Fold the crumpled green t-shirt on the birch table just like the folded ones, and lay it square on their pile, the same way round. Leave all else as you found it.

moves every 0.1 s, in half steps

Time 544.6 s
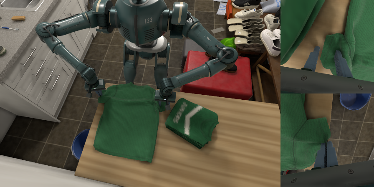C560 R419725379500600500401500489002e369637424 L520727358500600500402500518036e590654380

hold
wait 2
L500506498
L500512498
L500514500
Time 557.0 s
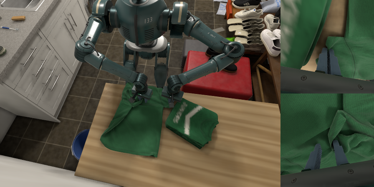C560 R488725365500600500409500541028e425638390 L530726361501600500409501542003e598653387

R523498497
R524498495
R512482492
R495464493
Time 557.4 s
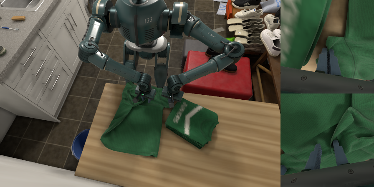C560 R493723364499600500409499541028e429638389 L530726361500600500409501542003e598653387

R486454491
R486452491
R473460492500496500500
R458466495500488500500
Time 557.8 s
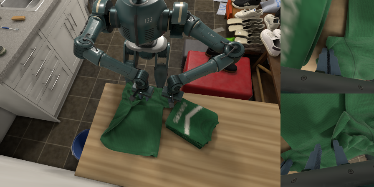C560 R488714362500600500409500540028e424633391 L530726361500600500409500542003e598653387

R449472498500484500500
R447472497500484500500
R447472497500484500500
R447472497500484500500
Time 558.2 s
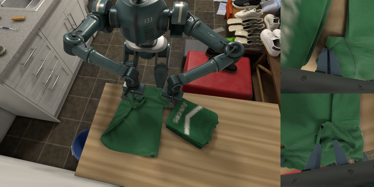C560 R477707361500600500404500529028e413629394 L530726361500600500409500542003e598653387

R449472498500484500500
R449474498500484500500
R465482499
hold
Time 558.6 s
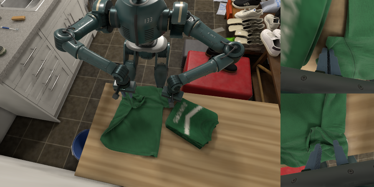C560 R467702361500600500402500519028e404627397 L530726361500600500409501542003e598653387

R500500500
hold
R500502500500500500503
R515510505500506500500
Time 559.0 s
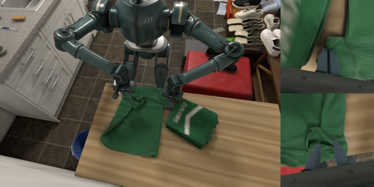C560 R467702361500600500402500519031e405627397 L530726361501600500409501542003e598653387

R536522514502514500500
R547528518502518500500
R547528518500518500503e542502486
R545528518500518500500
